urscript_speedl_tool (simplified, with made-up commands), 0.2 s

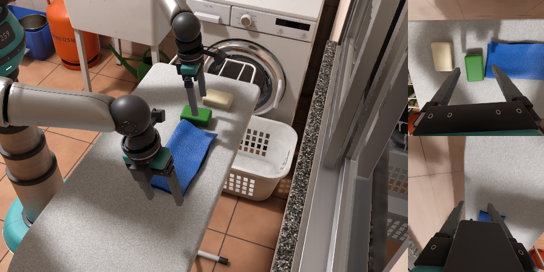R -60 674 497, 21 98 0, -92 20 35, 56. L 9 728 864, 16 99 -5, -25 -1 -97, 77. Camera 1685, 2 71 71, 100 -3 0

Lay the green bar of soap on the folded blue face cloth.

right: speedl(in_tool([0.000, 0.000, 0.000, 0.00, 0.00, 0.00]), a=5)
right: rq_move(76)
left: speedl(in_tool([-0.005, -0.009, 0.045, 0.00, 0.00, 0.03]), a=5)
left: rq_move(9)
